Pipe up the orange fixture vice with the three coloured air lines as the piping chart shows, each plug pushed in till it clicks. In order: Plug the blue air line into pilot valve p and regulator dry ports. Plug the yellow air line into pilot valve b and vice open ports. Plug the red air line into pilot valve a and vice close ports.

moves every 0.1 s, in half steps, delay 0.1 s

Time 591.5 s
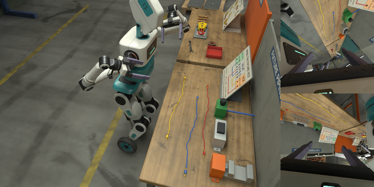C542 R506722547587542527475490596128e408752555 L554725640492553415587462468128e594745734

hold
R500494500 L500494500
R500480500e500482500 L500480500e500480500
R500466500e499464502 L500466500e499464502
R500458500e500458500 L500458500e500458500
R500458500e500460500 L500460500e500460500
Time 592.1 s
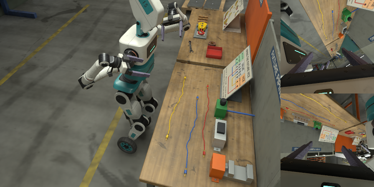C542 R506716547587542527475490596128e409748554 L554719640492553415587462468128e594740734

R500468500e498466503 L500468500e499468502
R500486500e498482503 L500484500e499484502
hold
hold
L500500500
hold
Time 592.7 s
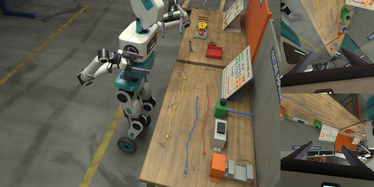C542 R506711547587542527475490596128e408741555 L554714640492553415587462468128e594734734

hold
B500500497
B500500490
B500500482
B500500475
B500500469
B500500462
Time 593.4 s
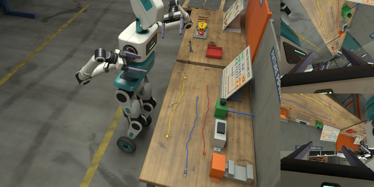C542 R500711546588542523479490597128e404741559 L553714637488553416585462464128e598734729

R497500500 B500500455
L498500499 B500500448
B500500443
B500500438
B500500433
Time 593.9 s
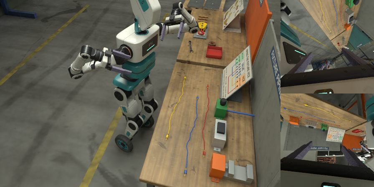C542 R480711545591542507497490599128e387742575 L549714625473553420577462449128e609734707

B500500428
B500500425
B500500423
B500500420
B500500418
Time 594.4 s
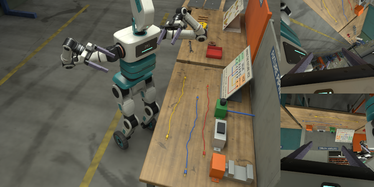C542 R450711551589542482525490596128e369742605 L538714609452553430560462430128e618734672

L498500499 B500500417
B500500417
B500500418
B500500419
B500500421
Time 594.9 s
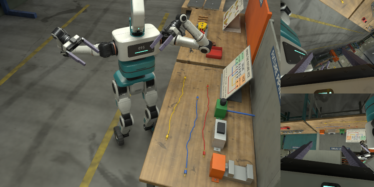C542 R419711568579542455553490584128e359742644 L520714595432553449535462415128e617734629

B500500423
B500500426
B500500429
B500500434
B500500439
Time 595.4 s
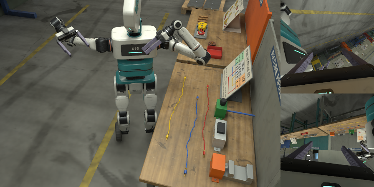C542 R397711591563542434575490565128e361742681 L502714588421553470509462408128e604733593

L503500500 B500500444
B500500450
B500500456
B500500463
B500500470
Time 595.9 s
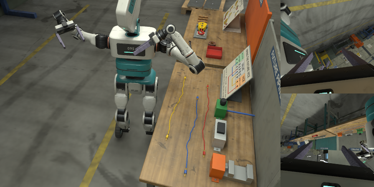C542 R385711610548541423587490548128e369742707 L487714586416553487490462408128e588734570

R501500498 B500500477
B500500484
B500500492
R501500498 B502500498
B509500500
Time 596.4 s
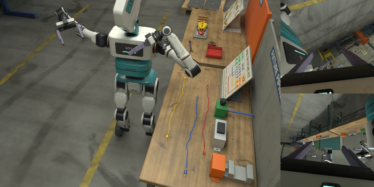C542 R382711618541542419591490541128e374742716 L482714586415553494483462409128e581734562

R500500497 L501500498 B518500500
B528500500
B537500501
B544500501
B551500500
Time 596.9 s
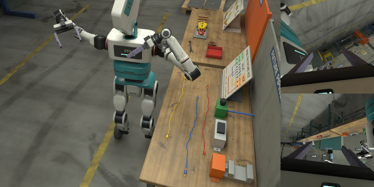C542 R380710607542541419591490541128e371741704 L480713575415553493483461409128e579734551

B557500500
B562500500
B565500500
B567500500
B568500501
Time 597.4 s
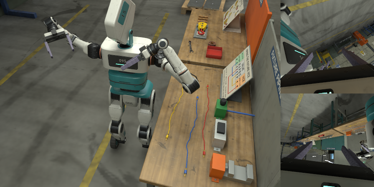C542 R372711576542542419591490541128e363741673 L472714544415553493483462409128e571734521

B568500501
B566500501
B563500500
B558500500
B552500500
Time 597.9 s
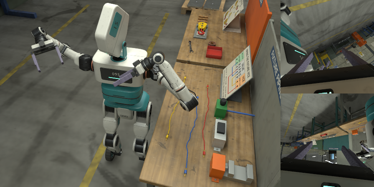C542 R363711540542542419590490542128e354741637 L463714508415553493483462409128e563734485

B545500501
B538500501
B530500500
B521500500
B511500500
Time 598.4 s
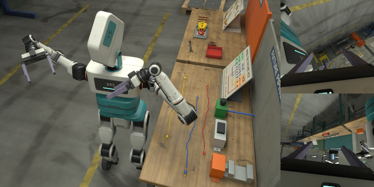C542 R358711516542542419590489542128e349741614 L458714485415553493483462409128e558734462

B503500501
B500500506
B500500513
B500500520
B500500527
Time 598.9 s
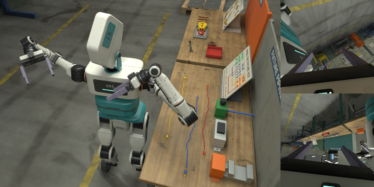C542 R358711512544541420590490543128e347741609 L459714482416553492485462409128e559734461

B500500534
B501500541
R501500498 B501500547
B500500553
B500500558
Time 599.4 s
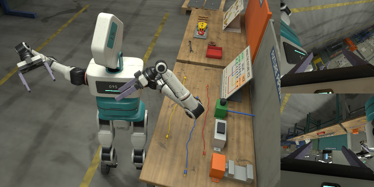C542 R365711498554542427583490555128e340741593 L468714482418553480498462408128e570734476

R500500500 L502500501 B500500563
B500500568
B500500572
B500500575
B500500578
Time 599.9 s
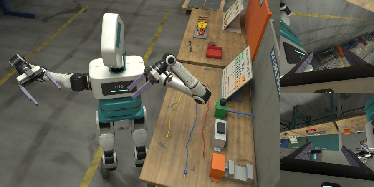C542 R381711476571542443566490574128e334741561 L485714486425553460521462410128e586734505

B500500580
B500500582
B500500582
B500500583
B500500583
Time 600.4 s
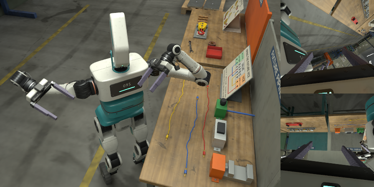C542 R408711455585542467541490591128e337741522 L504714497441553439547462421128e594734545

B500500582
B500500580
B500500577
B500500574
B500500571
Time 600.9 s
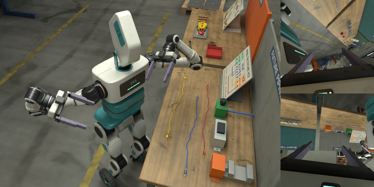C542 R440711443591542494511490599128e352741486 L519714513462553424569462439128e590734586

B500500568
B500500564
B500500558
B500500552
B500500547
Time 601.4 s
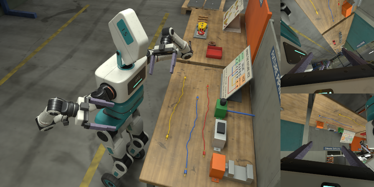C542 R468711442589542517486490598128e372741460 L527714529482553417582462458128e577734618

B500500541
B500500534
B500500527
R497500500 B500500520
B500500513
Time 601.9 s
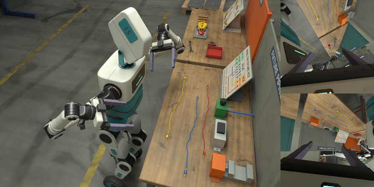C542 R484711444586542530472490595128e386741448 L530714539495553415588462471128e566734634

L498500499
hold
hold
hold
hold
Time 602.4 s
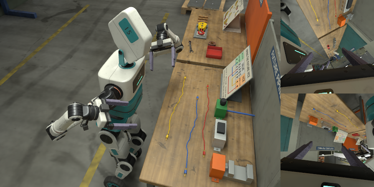C542 R486711445585542532470490595128e389741447 L530714540497553415588462473128e564734636

R514518501494496505460 L513516505507498501460
R530536501486490512460 L527534511514498498460
R546552500481486518460 L541548519521496499460
R551562499478484521500 L550558524526494500460
R553564501476484522460 L554566525528494499460
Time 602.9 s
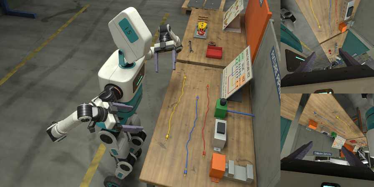C542 R494719445578553533462497593116e392738442 L536722543499563422589465470090e563735638

R554564499474484520460 L556566526530494498460
R552564498474484520460 L555566527531494496461
R552566498476484522470 L553564526530492498500
R552564498476482522500 L553564526530492498500e494492511
R551564497476482522500 L555564527530494498500e492486517
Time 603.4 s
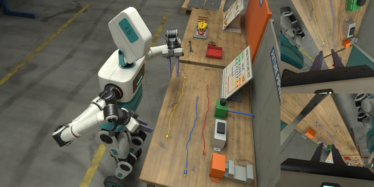C542 R508737445559575530447508584036e405730429 L551740550503582442590473467036e562738640

R552562495476484522500 L555562527530494498500e493480515
R552562495474484520500 L555562527530494498500e498486506
R552562495474484520500 L555562527530494498500e500486503
R552562495476484522500 L553562529530492498500e500480503
R552560495476484522500 L555560530530492498500e503482500
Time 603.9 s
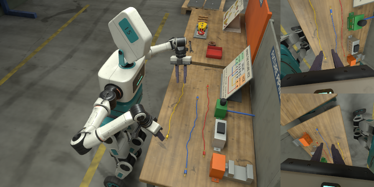C542 R523755443538591518431514571036e429728417 L566758558507594468592482465036e561734643

R552560495474484520500 L553560529530494498500e507482491
R552560495474484520500 L552562528528494497500e509488485
R553560493474482520500 L553560526528494497500
R553560493474482520500 L553560529530494498500
R553558493476484522500e595506515 L553558529530494498500
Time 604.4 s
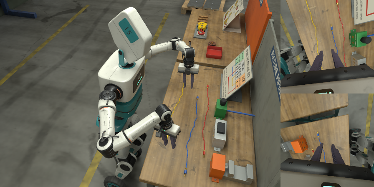C542 R537772442516599500418514555036e459731414 L581774566509599496594490466036e563731640

R553558493476484522500 L552558528528494497500
R553558493475482519500e586498526 L552558528528494497500e509460472
R552558492475482519500e585494534 L553562529530494498500e512452469
R553556491475482519500e582500538 L552558531528494497500
R553566488475482519500 L543564529522496497500
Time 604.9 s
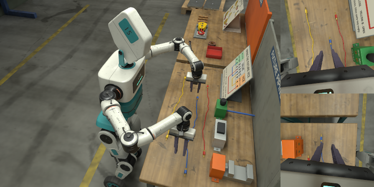C542 R552788440498598478408507538036e484732421 L596791574510597524595498470036e567727631

R546574483478484518500 L536566528517498498500
R529568482486490512500 L521556522511498499500
R512556481492494504500 L510540516
R503532487 L504522508
hold
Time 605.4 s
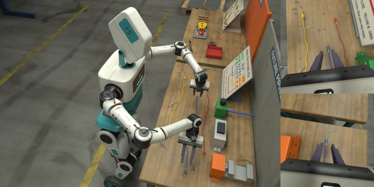C542 R560805436489592463404500528036e499737430 L603805580510593536596500472036e568732625

R500500500500500500500
hold
hold
R500522490 L503522505
R502542481500502500500 L509542512500502500500
